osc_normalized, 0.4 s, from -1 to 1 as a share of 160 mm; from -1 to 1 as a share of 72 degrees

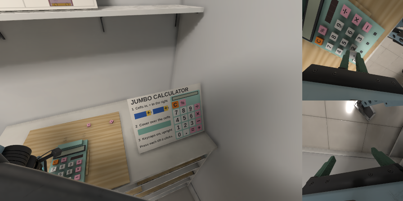R 40 -338 445, 1 0 -100, 62 79 0, 110. L 174 444 866, 1 -1 -100, -67 -75 0, 19. Base. Head 12 41. Camera 111 18 1440, 74 16 -66, 21 -98 0

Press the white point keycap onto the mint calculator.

[0.000, 0.000, 0.000, 0.000, 0.000, 0.000, -1.00, -0.106, -0.128, -0.058, -0.001, 0.004, -0.212, 1.00, 0.000, 0.000, 0.000, 0.000, 0.000]
